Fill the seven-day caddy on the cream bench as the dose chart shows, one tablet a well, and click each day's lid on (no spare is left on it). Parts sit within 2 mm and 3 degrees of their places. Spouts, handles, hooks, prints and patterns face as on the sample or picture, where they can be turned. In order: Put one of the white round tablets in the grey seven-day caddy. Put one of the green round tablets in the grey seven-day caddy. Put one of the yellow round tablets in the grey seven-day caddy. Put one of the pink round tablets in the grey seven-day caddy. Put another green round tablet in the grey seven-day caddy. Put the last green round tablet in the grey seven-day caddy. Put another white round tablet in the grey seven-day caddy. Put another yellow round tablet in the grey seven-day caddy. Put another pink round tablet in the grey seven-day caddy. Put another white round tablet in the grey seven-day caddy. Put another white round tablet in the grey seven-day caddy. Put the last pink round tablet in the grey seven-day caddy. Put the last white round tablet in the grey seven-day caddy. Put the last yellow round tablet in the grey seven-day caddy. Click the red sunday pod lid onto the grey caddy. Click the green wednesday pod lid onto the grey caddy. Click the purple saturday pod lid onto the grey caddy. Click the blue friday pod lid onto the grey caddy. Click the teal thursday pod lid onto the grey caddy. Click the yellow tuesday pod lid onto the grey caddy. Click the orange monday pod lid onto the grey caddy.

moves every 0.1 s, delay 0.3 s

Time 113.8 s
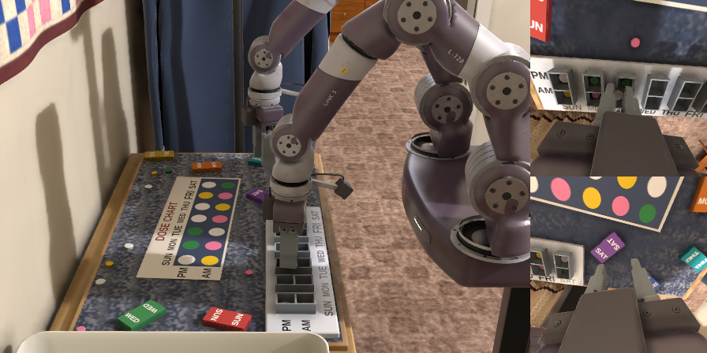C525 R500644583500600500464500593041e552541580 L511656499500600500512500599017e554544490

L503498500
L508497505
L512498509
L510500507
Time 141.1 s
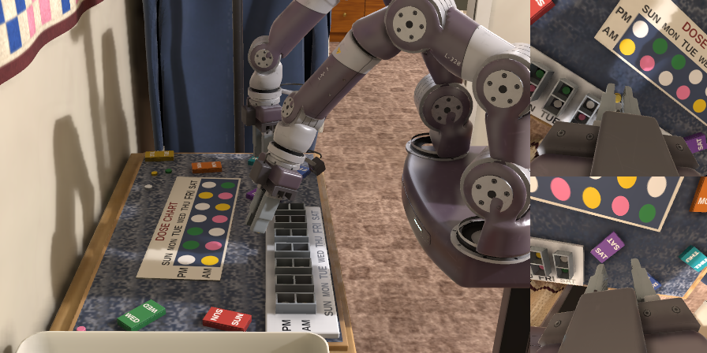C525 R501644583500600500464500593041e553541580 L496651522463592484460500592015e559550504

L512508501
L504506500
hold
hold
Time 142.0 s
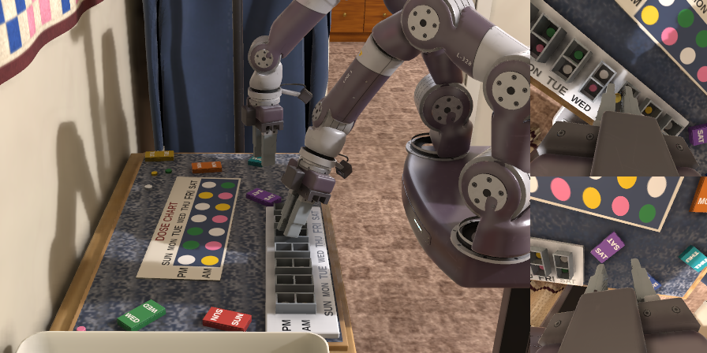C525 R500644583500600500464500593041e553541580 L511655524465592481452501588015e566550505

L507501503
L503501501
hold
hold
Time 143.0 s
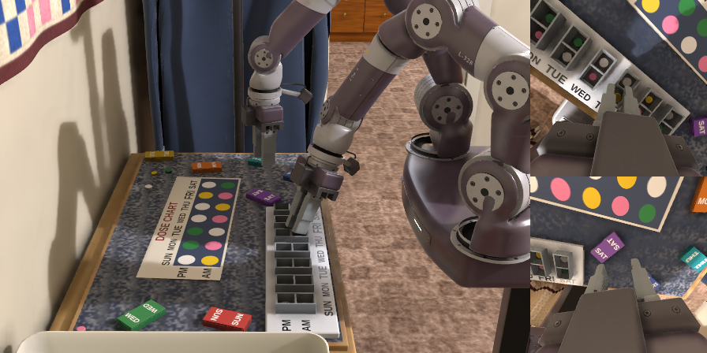C525 R501644583500600500464500593041e553541580 L515655527465592481452501588015e568550506

L501498498
L497496491500504498500
L491493481501508496500
L485494472502512495500
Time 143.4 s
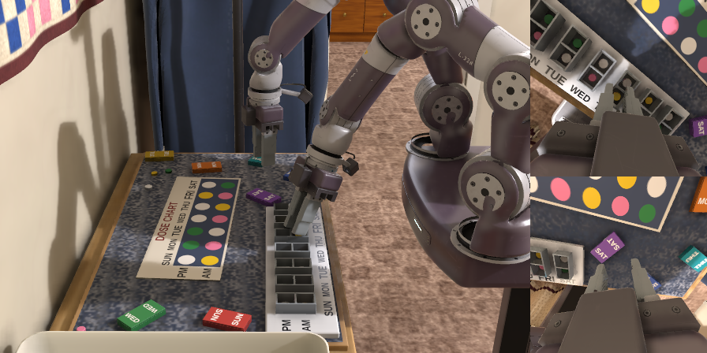C525 R500644583500600500464500593041e553541580 L515656527466592481452500588020e567550506

L481495464503514494532
L480497461502515493500
L480498459502516493500
L479499458501517493500
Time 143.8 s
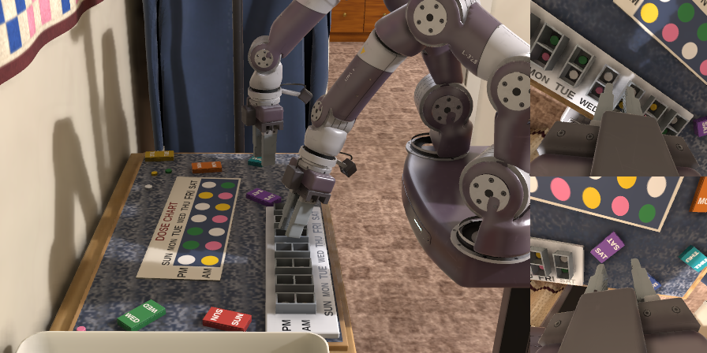C525 R501644583500600500464500593041e553541580 L511654520469594487462501593020e566547501

L479500457500517492500
L480501457500517492500
L479502457500517492500
L480504458499516492500
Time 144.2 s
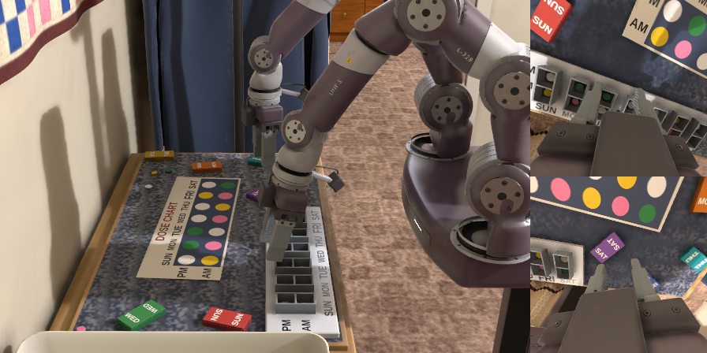C525 R500644583500600500464500593041e553541580 L502653503477597497485499599052e558543492

L480506459498516493500
L482508462498515493500
L485510466498513494500
L490512476498510495500
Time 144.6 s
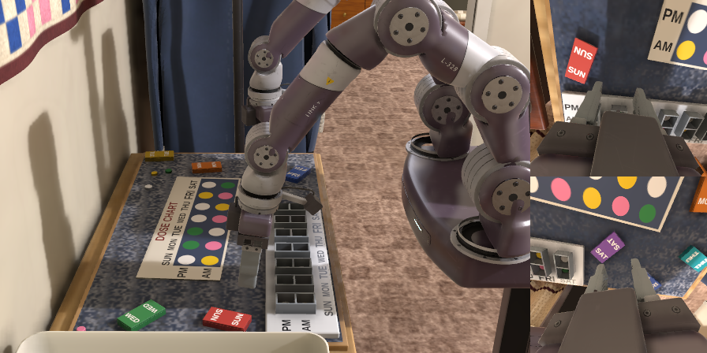C525 R501644583500600500464500593041e553541580 L493654485489599502510499600052e547547483

L494512487498507497500
L497507494498504499500
hold
hold
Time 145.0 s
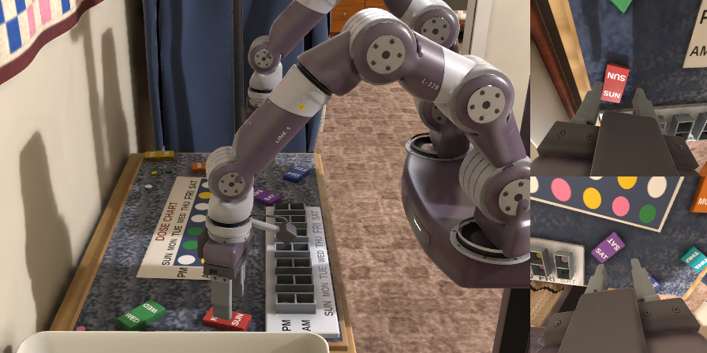C525 R500644583500600500464500593041e553541580 L486659470499600502529499596052e538554476

hold
hold
hold
L501499501
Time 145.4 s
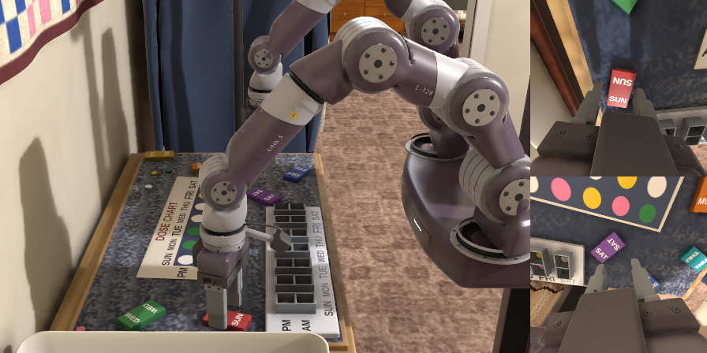C525 R501644583500600500464500593041e553541580 L485661469500600500532500595052e536556475

hold
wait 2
L501507501
L501513502500501500500
L501510502
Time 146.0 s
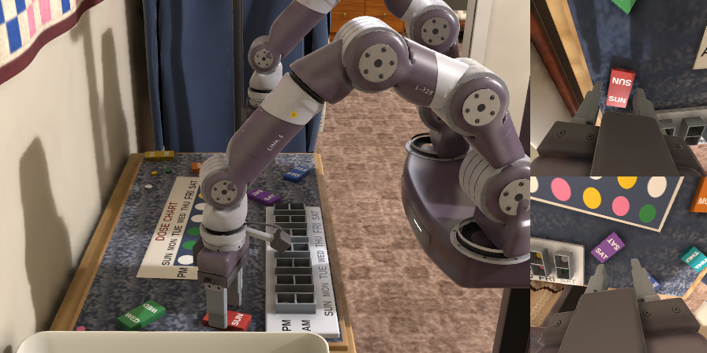C525 R501644583500600500464500593041e553541580 L485661469500600500532500595052e536556475

L501504501500500500500
L501501500
hold
L501499500500500500478
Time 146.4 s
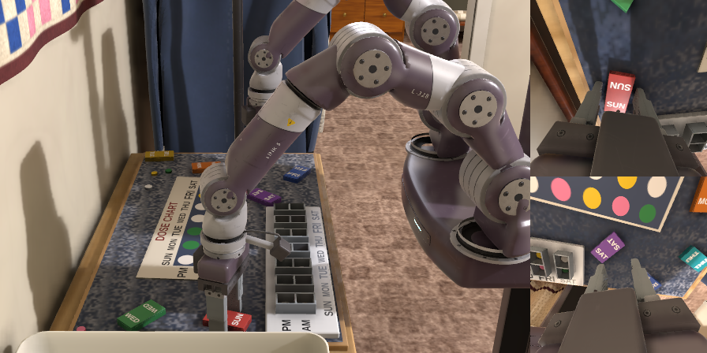C525 R500644583500600500464500593041e553541580 L485664470500600500533500594052e535558476

hold
hold
hold
L501498500
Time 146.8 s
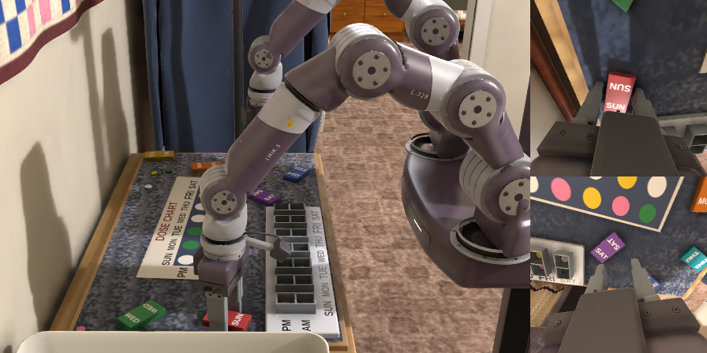C525 R501644583500600500464500593041e553541580 L485665470500600500533500595049e534558476

L504490500500499500490
L508481501500497500500
L519476504500493500500
L529476506500490500500
L539479507500488500500
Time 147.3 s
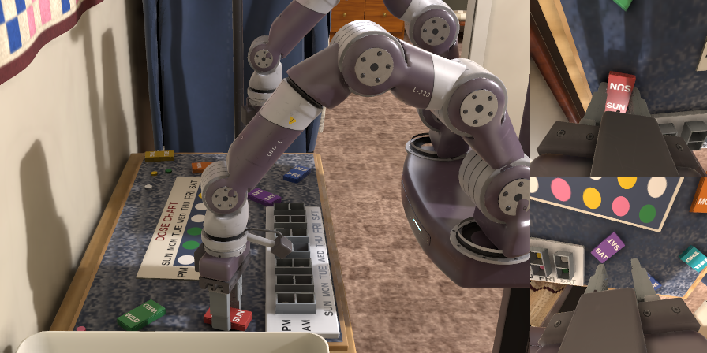C525 R500644583500600500464500593041e553541580 L485664470500600500532500595037e535557476

L543484508500487499500
L541492508500487499500
L536498507501489499500
L526504505501492499500
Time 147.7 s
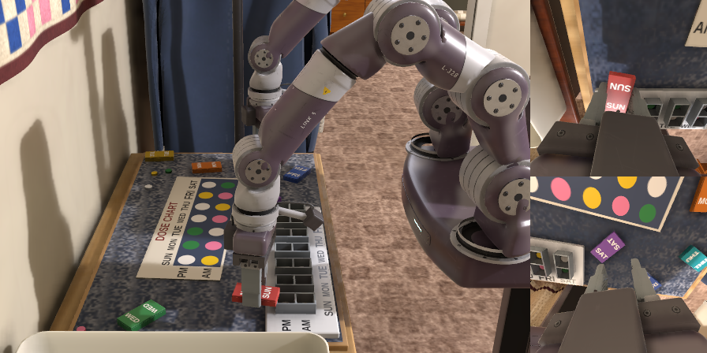C525 R501644583500600500464500593041e553541580 L499653472499600500517500599037e546547477

L515508503500495499500
L507506502
L503502501500499500500
hold
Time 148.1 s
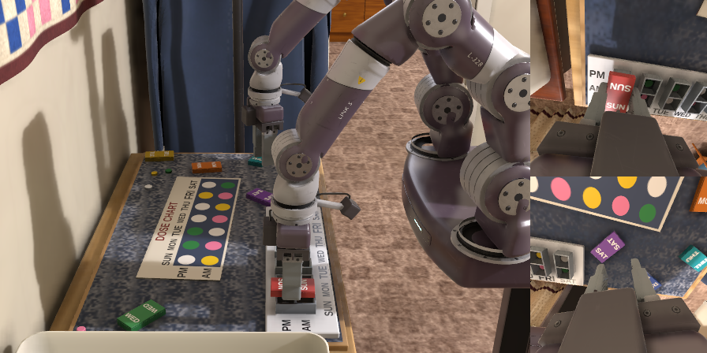C525 R501644583500600500464500593041e553541580 L511653475500600500503500600037e556542479

hold
L500501500
L500503501
L500503501
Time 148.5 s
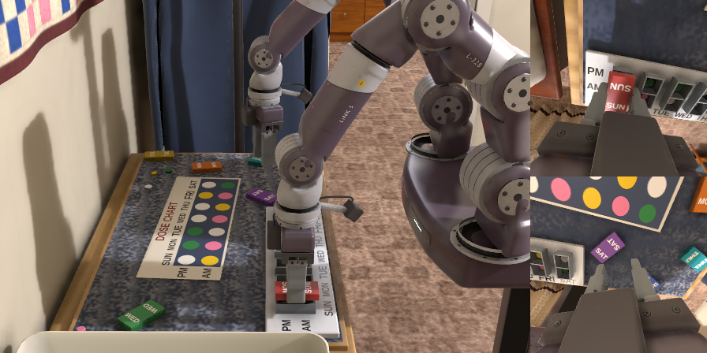C525 R501644583500600500464500593041e553541580 L513655475500600500501500600037e556542479

L501503500
L501504500
L501504500
L501503500
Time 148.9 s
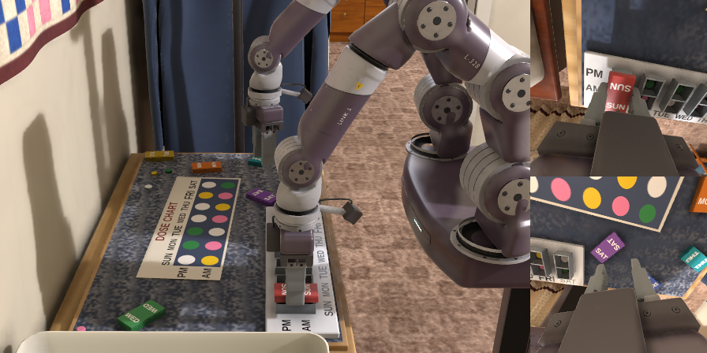C525 R500644583500600500464500593041e553541580 L513656475500600500501500600037e555543479

L501503500
hold
hold
hold
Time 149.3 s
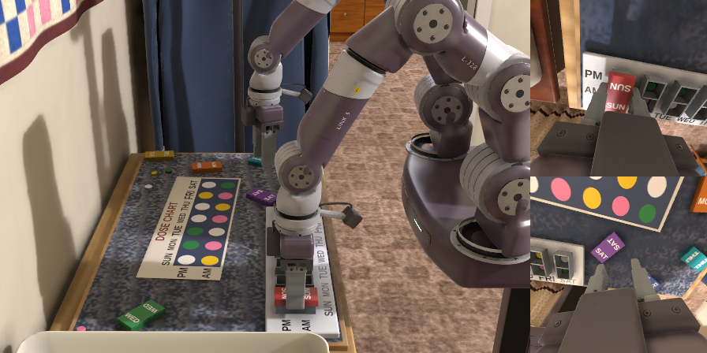C525 R501644583500600500464500593041e553541580 L513658475500600500501500600037e554544479

L501504500
L501509500
L501510500
L501511500
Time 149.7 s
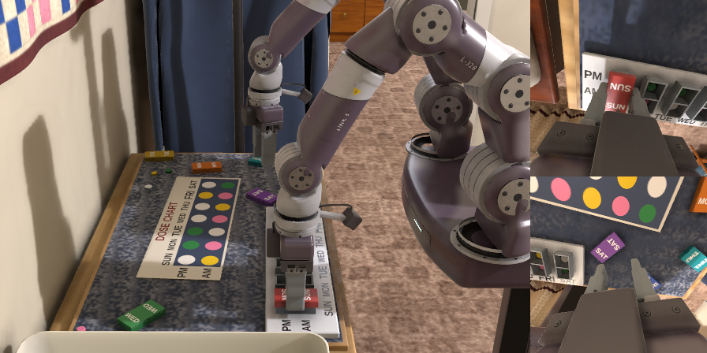C525 R501644583500600500464500593041e553541580 L513658475500600500501500600037e553544479

L501507499
L501503499
L501501499
L501500500500500500510
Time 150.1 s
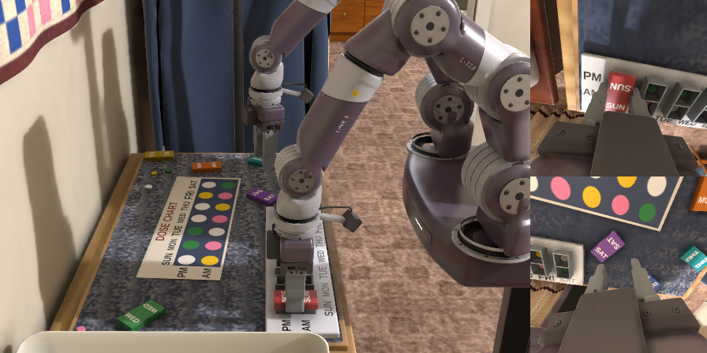C525 R501644583500600500464500593041e552541580 L513659475500600500501500600037e552545479

L501500500500500500508
L501498499
L499488499500499500500
L494480500500497501500
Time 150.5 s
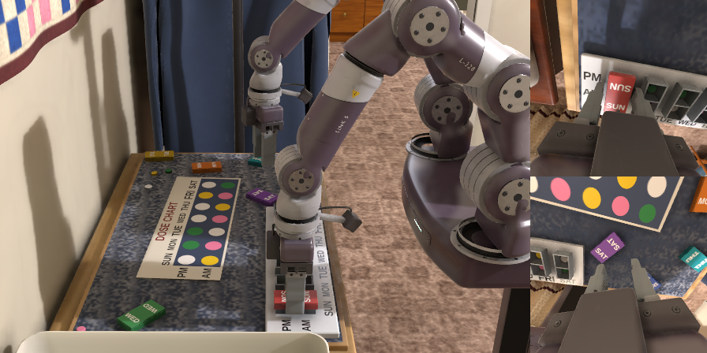C525 R500644583500600500464500593041e553541580 L513659475500600500501500600047e553545479

L479483500500491502500
L463490499500486503507
L454495498500483504500
L452496497499482505500
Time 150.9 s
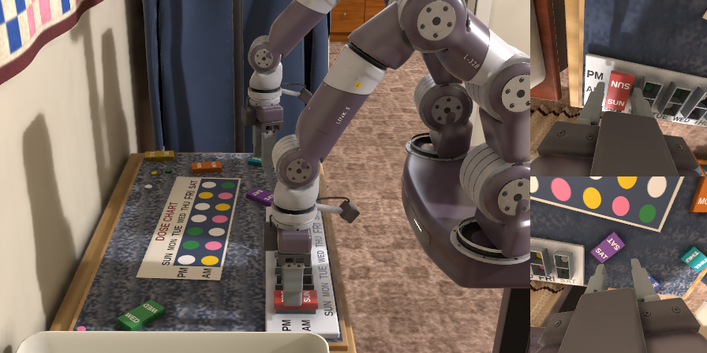C525 R501644583500600500464500593041e553541580 L510654475499600500497500600045e555543479

L453498497499483505500
L453499497499483505500
L452500498498482505500
L452502498498482505500
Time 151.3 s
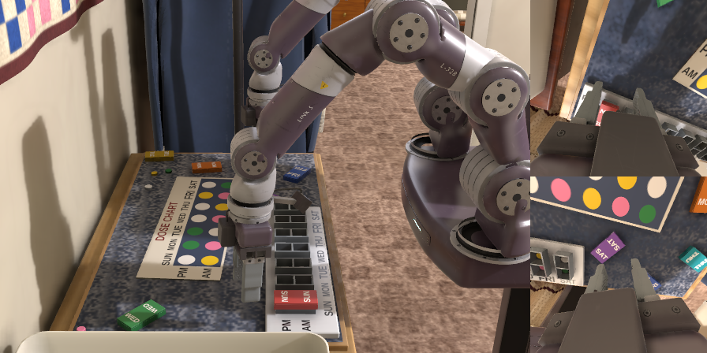C525 R500644583500600500464500593041e553541580 L491652474494600498472500596052e547547479

L452504497498482505500
L453506496497483504500
L458509497497484504500
L464511498498486504500
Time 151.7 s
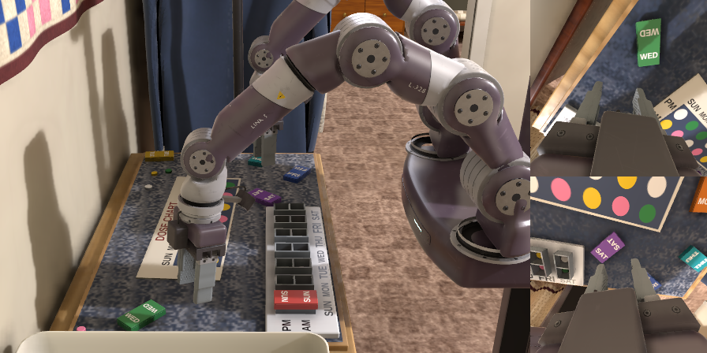C525 R500644583500600500464500593041e553541580 L470653473490599494448500585052e535556480

L475512498498489504500
L485513499498492503500
L494508500499496502500
L499502500
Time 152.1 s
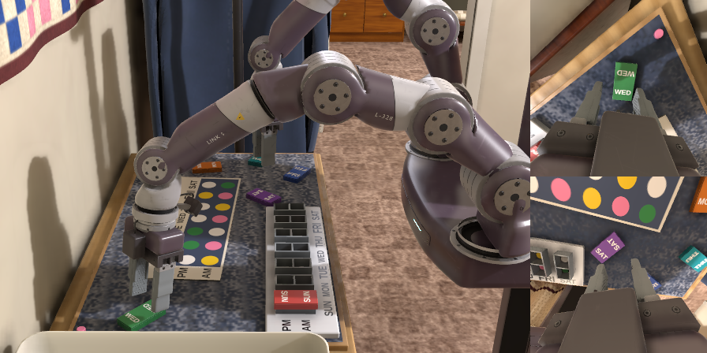C525 R500644583500600500464500593041e553541580 L453657472488599488430501571052e524569481

hold
hold
L501506499
L501512499
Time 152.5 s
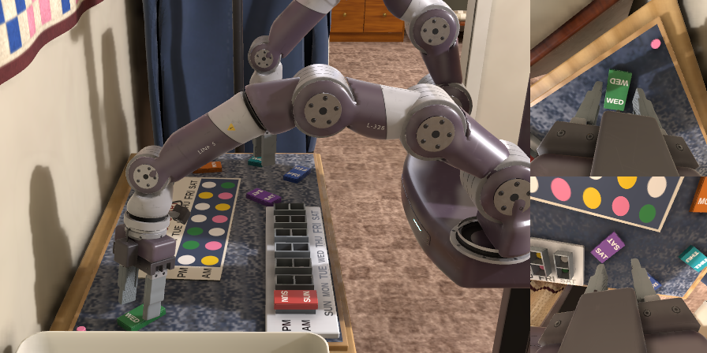C525 R500644583500600500464500593041e553541580 L450660472487598486426500568052e521574481

L501510499
L501504500
L501501500
hold
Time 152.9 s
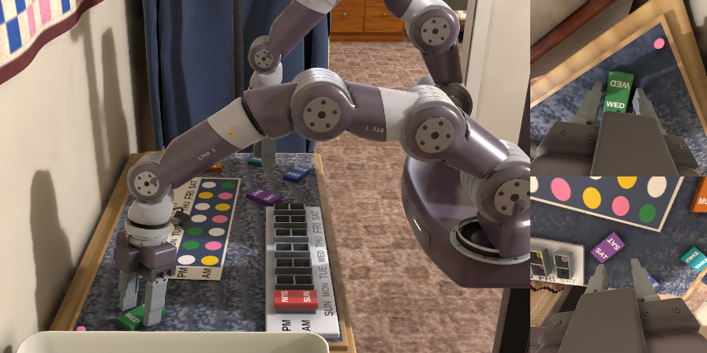C525 R500644583500600500464500593041e553541580 L450664471487598486426500568052e520576481

L501499500500499500478
hold
hold
hold
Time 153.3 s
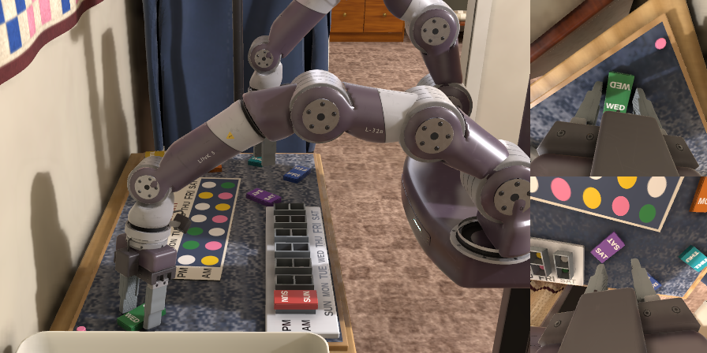C525 R501644583500600500464500593041e553541580 L450664471487598486426500568052e520577481

L502498500
L506492503500502500500
L511484507500504500490
L520481514500507500500
L529482520500511500500
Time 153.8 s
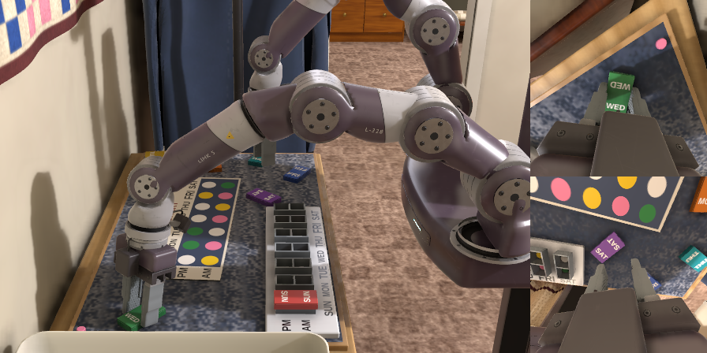C525 R500644583500600500464500593041e553541580 L450664471487598486426500567037e520576481

L536484525500514500500
L541487528500515499500
L542490529500516499500
L542492529500516499500
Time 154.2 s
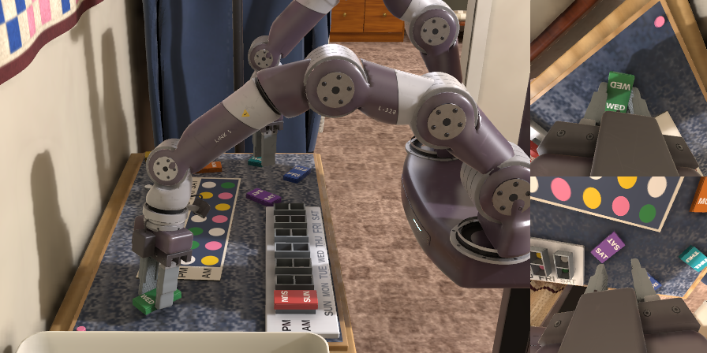C525 R501644583500600500464500593041e553541580 L458658477485598487433500575037e527566484

L542493529501516499500
L542494530501516499500
L543496530500516499500
L543497529500516499500
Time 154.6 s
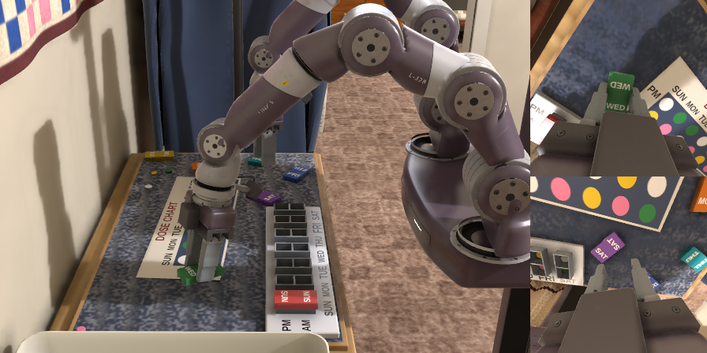C525 R501644583500600500464500593041e553541580 L475653489482598490452500588037e540553489

L542498529500516499500
L541500529500516499500
L537501526501514499500
L532503521501511499500
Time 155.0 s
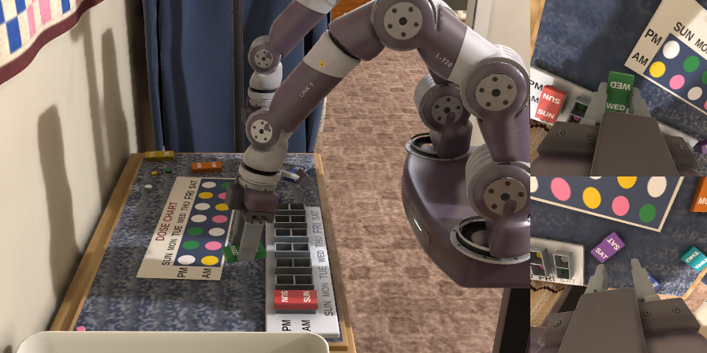C525 R501644583500600500464500593041e553541580 L493651502480598495474500597037e552545493

L523506515501509499500
L515507510500506499500
L507504505500503499500
L503501502
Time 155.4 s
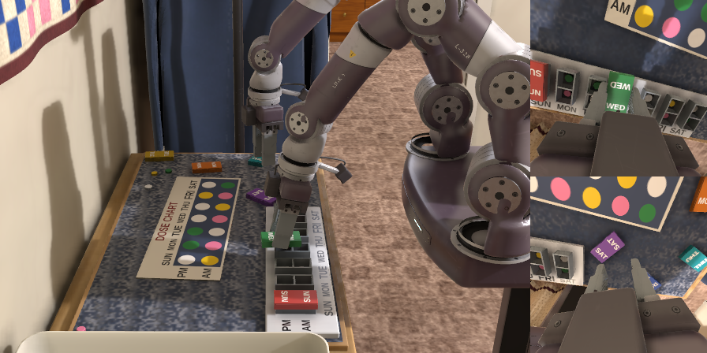C525 R501644583500600500464500593041e553541580 L508652512480598499494500600037e561542496

hold
hold
hold
hold
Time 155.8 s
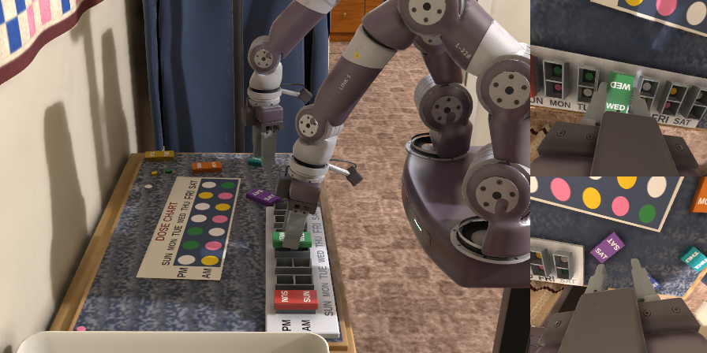C525 R500644583500600500464500593041e553541580 L512654515481598500500500600037e562542497

L501501499
L501503499
L501504499500501500500
L501503499
L501503500
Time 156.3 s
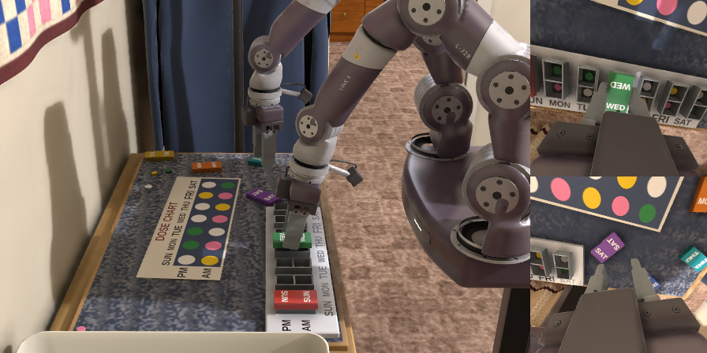C525 R501644583500600500464500593041e553541580 L512654515481598500500500600037e561542497

L501504500
L501504500
L501503499
hold
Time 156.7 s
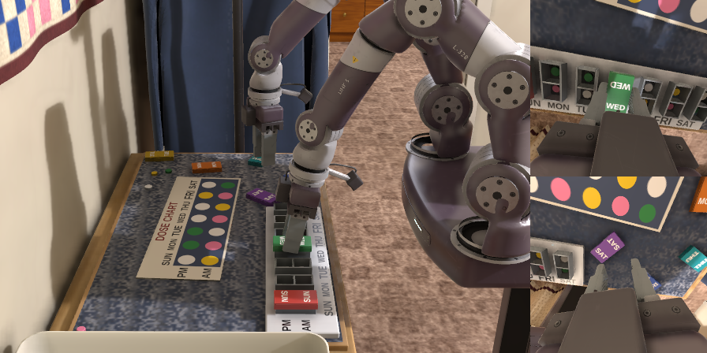C525 R501644583500600500464500593041e553541580 L512656515481598500501500600037e560543497

L501500500
hold
hold
L501504500
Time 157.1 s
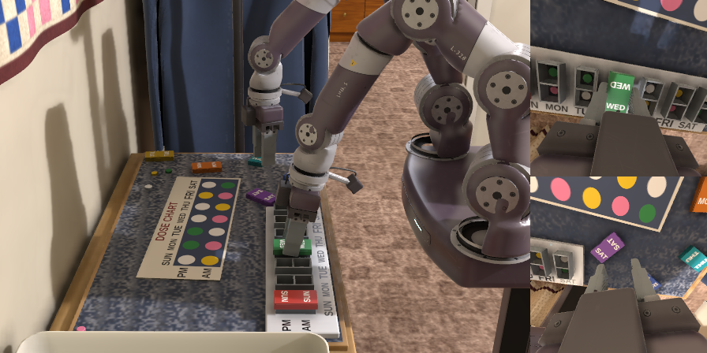C525 R501644583500600500464500593041e553541580 L512658515481598500501500600037e559544498

L501509499
L501510499
L501512499
L501508500
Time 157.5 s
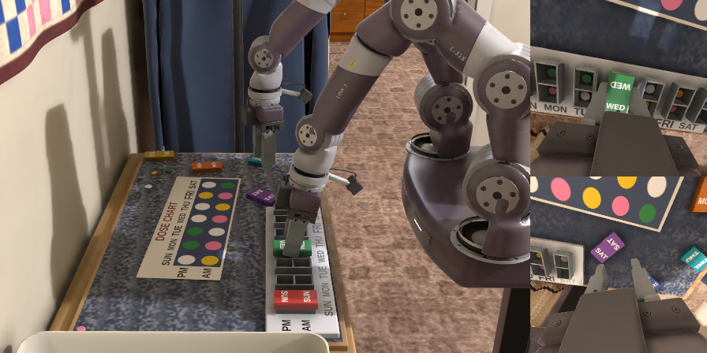C525 R501644583500600500464500593041e553541580 L512658515481598500501500600037e559544498

L501504500
L501502500
L501500500500500500510
L501500500500500500508
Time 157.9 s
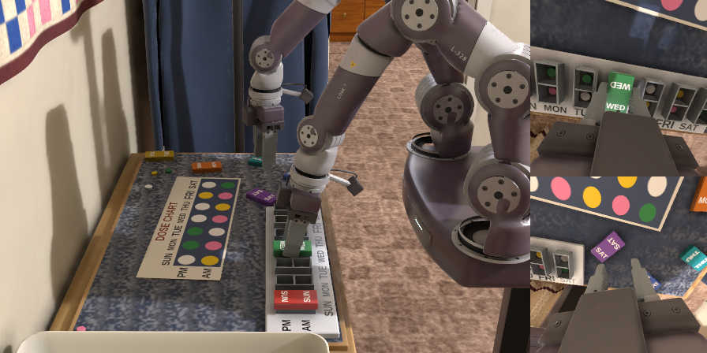C525 R501644583500600500464500593041e552541580 L512658515480598500501500600037e559544498

R501500499500499500540 L501498499
R500504493500493500540 L501487499500499499500
R500510486500487500523 L503474498
R500515486500483500500 L507464490500498498500
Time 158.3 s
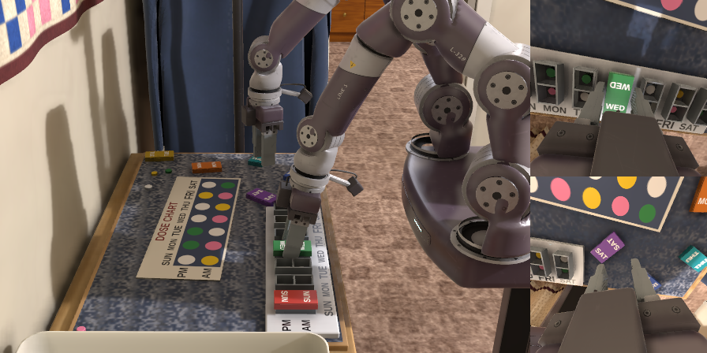C525 R500644583500600500464500593041e553541580 L512659515480598500501500600045e559545498

R501520489500482500500 L513459481500496497496
R500522492500482500500e493507498 L519461472500495496500e532478479
R500522495500482501500e495507499 L524465464500495496500e533478479
R500520497500484500500 L527471459500495496500
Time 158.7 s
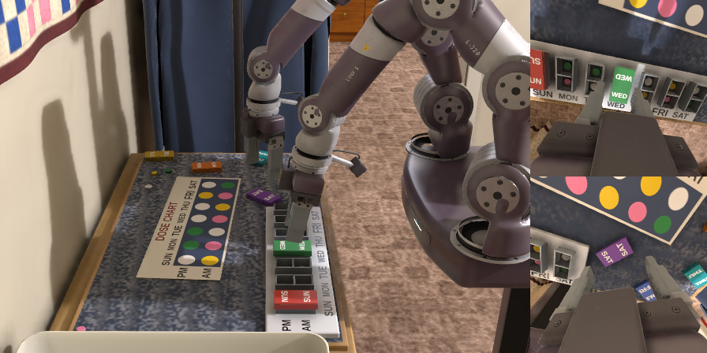C525 R500649579500600500449500586084e550543578 L513649513482598500499500600045e565539494

R501517498500487500500 L529476456500495496500
R501510499500492500500 L530481454499495496500
L531483453499495496500
L531485453499495496500
